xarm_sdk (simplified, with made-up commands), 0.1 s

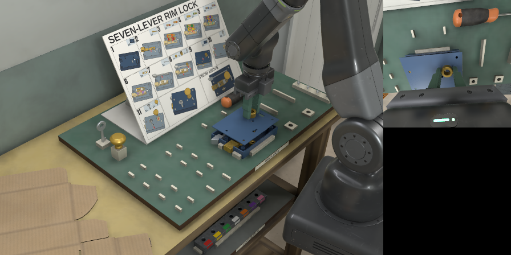R 391 -153 903, 0 -1 -100, -21 -98 1, 27. Base. Camera -37 885 1694, 40 -68 -61, -85 -52 2
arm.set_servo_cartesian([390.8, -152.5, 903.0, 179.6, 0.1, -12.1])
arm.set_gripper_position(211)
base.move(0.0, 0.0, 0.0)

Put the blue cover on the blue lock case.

arm.set_servo_cartesian([390.5, -151.1, 901.3, 180.0, 0.2, -12.1])
arm.set_gripper_position(4)
base.move(0.0, -0.1, 0.0)
